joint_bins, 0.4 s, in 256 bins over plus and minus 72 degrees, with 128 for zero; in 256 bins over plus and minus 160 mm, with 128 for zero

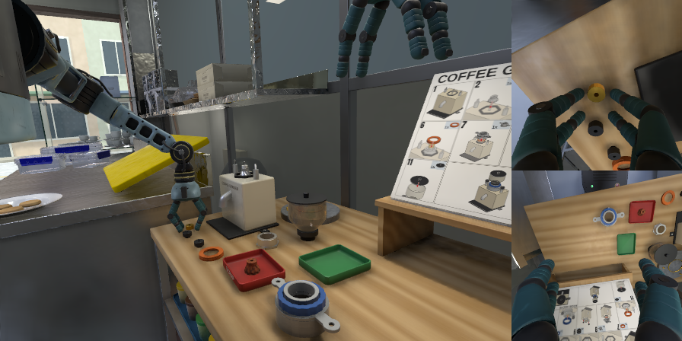R joints 98 12 -74 57 -93 109 136, 565 -78 389, 0 0 -100, 0 100 0, 112, tips 19 -66 131, 19 66 131, -19 66 131, -19 -66 131. L joints 24 83 -60 94 -95 55 -4, 349 460 18, -2 -8 -100, 97 -24 0, 34, tips 18 25 131, 19 -25 131, -19 -24 131, -19 25 131. Torso joints 738. Base. Camera 256 -387 324, 35 92 -18, 93 -36 -6

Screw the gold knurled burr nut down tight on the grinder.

128 128 128 128 128 128 128 255 128 128 128 128 128 128 128 128 128 128 128 128 128 128 128 128 128 128 128 35 128 118 128 128 138 128 128 136 128 128 118 128 128 128 128 128
